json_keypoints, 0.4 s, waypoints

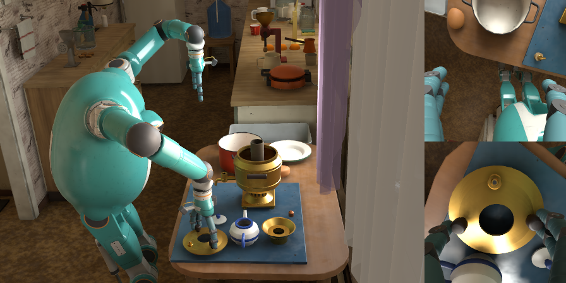R 301 -375 61, -1 1 -100, -38 92 1, 113, tips 0 -66 146, 12 64 147, -12 64 147. L 348 205 350, 1 0 -100, 0 -100 0, 126, tips 0 75 145, 12 -74 147, -12 -74 147. Camera 232 -1825 1085, 7 90 -43, 99 -10 -6
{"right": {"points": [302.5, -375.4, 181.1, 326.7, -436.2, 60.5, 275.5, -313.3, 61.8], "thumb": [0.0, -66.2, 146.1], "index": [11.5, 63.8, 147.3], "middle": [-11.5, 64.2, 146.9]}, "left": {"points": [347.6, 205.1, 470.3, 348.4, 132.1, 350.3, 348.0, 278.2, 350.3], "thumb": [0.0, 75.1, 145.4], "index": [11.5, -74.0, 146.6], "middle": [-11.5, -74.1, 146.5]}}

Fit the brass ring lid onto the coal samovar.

{"right": {"points": [292.2, -382.3, 252.2, 308.5, -438.1, 131.7, 273.7, -325.2, 132.6], "thumb": [0.0, -39.5, 148.5], "index": [11.5, 43.7, 149.4], "middle": [-11.5, 42.7, 149.1]}, "left": {"points": [346.9, 205.4, 470.5, 347.8, 132.3, 350.6, 347.4, 278.4, 350.5]}}
